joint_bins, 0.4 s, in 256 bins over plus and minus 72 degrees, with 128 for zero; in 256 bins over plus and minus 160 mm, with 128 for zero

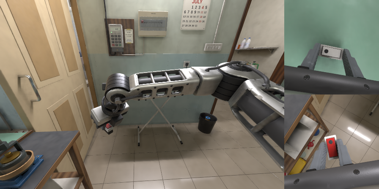R joints 109 16 -95 104 -99 66 56, 453 66 151, 42 31 -85, 60 -80 0, 24. L joints 86 73 -93 66 -120 91 104, 403 657 36, -17 50 -85, 94 33 0, 49. Torso joints 299. Base. Camera 131 -17 408, 91 -17 -39, -18 -98 0

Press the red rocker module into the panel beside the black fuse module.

128 128 128 128 128 128 128 0 139 136 134 146 124 142 120 90 128 128 128 128
